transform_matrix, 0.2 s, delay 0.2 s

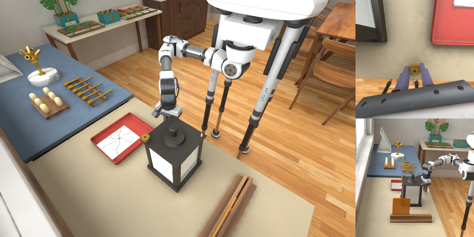R 567 -141 35, 0 0 -100, 23 -97 0, 26. Base. Camera 995 247 662, -55 -43 -71, -61 79 -1
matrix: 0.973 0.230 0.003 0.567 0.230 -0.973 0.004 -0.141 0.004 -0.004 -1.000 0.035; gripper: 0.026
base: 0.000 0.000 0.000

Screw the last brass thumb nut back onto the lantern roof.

matrix: 0.550 0.813 0.193 0.575 0.834 -0.547 -0.070 -0.132 0.048 0.199 -0.979 0.135; gripper: 0.000
